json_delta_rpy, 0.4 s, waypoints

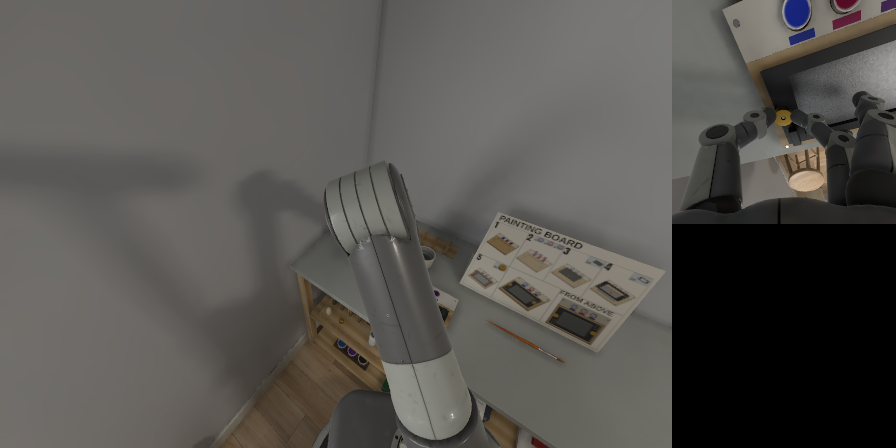R 519 37 49, 0 -1 -100, -78 -63 0, 18, tips 0 -23 175, 30 97 176, 0 19 177, -30 95 176. Base. Camera 23 166 807, 73 9 -68, 12 -99 0

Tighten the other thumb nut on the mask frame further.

{"arm": {"position": {"x": -1.7, "y": 1.2, "z": -1.0}, "rotation": {"roll": -0.1, "pitch": 0.2, "yaw": -25.9}, "grip": 0.01, "thumb": {"thumb_x": 0.0, "thumb_y": 18.1, "thumb_z": -7.0}, "index": {"index_x": 0.0, "index_y": -1.9, "index_z": -0.1}, "middle": {"middle_x": 0.0, "middle_y": -28.8, "middle_z": -13.9}, "ring": {"ring_x": 0.0, "ring_y": -0.4, "ring_z": 0.2}}, "base": {"forward": -0.2, "left": 0.0, "turn_left": 0.0}}
